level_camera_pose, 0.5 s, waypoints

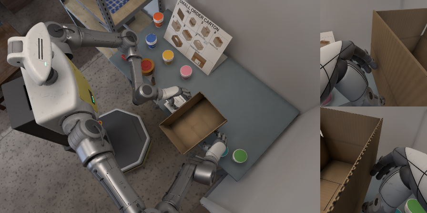R 172 1146 208, -11 84 53, 80 -24 55, 59, tips 12 13 134, 25 88 136, 6 88 135, -11 89 131. L 42 1141 391, 48 81 -32, -78 24 -57, 59, tips 12 -13 134, 25 -88 136, 7 -89 135, -11 -90 131. Base. Camera 1374, -7 95 32, 100 7 0
R543786302489584553580476555059t500500500i500500500m500500500r500500500 L511785348548581468422524443059t500500500i500500500m500500500r500500500 B500500500

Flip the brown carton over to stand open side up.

R547795306487584553579477556060i503502499 L515794350547582467420524444060i503499500
